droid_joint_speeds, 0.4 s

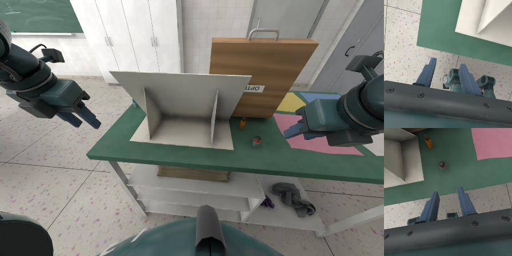R joints 149 64 -119 141 -85 79 -108, 363 -225 973, 52 0 -85, 2 -100 1, 36. L joints 148 78 -118 129 -76 95 -131, 354 315 974, 29 1 -96, 0 -100 -1, 45. Torso joints 245. Base. Head 6 40. Camera 114 8 1182, 76 8 -64, 10 -100 0

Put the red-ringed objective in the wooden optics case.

[0.00, -0.01, 0.00, 0.00, 0.00, 0.00, 0.00, 0.67, 0.00, 0.00, 0.00, 0.00, 0.00, 0.00, 0.00, 0.59, 0.000, 0.000, -0.179, -0.014, 0.00, 0.00]
